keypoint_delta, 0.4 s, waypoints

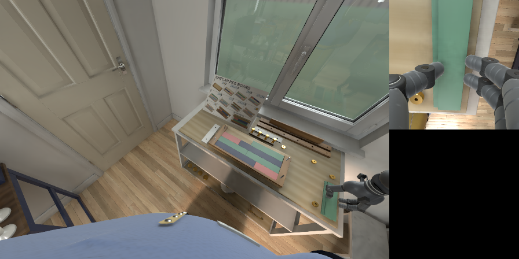R 708 728 155, 1 100 0, 80 -1 -61, 30, tips 0 -26 177, 15 25 178, -15 26 178. Base. Camera 1517, -1 76 65, 100 1 0

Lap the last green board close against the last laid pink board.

R499511500516500488485501511t500505500i500496500m500495500 B500500500
